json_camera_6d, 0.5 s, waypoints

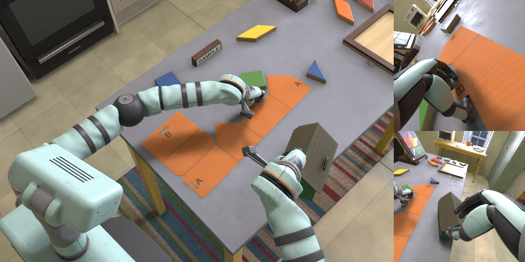R 185 68 943, -21 10 97, 88 -42 23, 29, tips 12 18 105, 18 60 105, 3 60 105. L 181 -76 1355, 7 53 84, -69 64 -34, 27, tips 13 -12 91, 14 -66 91, 5 -37 62. Base. Camera 1115, -7 -53 -85
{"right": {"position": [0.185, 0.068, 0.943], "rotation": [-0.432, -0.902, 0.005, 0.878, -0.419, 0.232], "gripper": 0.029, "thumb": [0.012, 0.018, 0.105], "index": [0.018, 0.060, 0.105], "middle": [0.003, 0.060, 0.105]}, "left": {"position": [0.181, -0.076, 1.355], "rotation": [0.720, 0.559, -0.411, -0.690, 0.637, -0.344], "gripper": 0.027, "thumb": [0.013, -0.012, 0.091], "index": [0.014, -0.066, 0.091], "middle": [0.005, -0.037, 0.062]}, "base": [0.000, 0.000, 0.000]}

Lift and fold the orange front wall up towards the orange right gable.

{"right": {"position": [0.186, 0.067, 0.943], "rotation": [-0.432, -0.902, 0.005, 0.878, -0.419, 0.233], "gripper": 0.029, "thumb": [0.012, 0.018, 0.105], "index": [0.018, 0.059, 0.106], "middle": [0.004, 0.060, 0.105]}, "left": {"position": [0.181, -0.075, 1.358], "rotation": [0.721, 0.558, -0.411, -0.690, 0.637, -0.344], "gripper": 0.018, "thumb": [0.014, -0.017, 0.090], "index": [0.014, -0.059, 0.092], "middle": [0.005, -0.037, 0.062]}, "base": [0.000, 0.000, 0.000]}
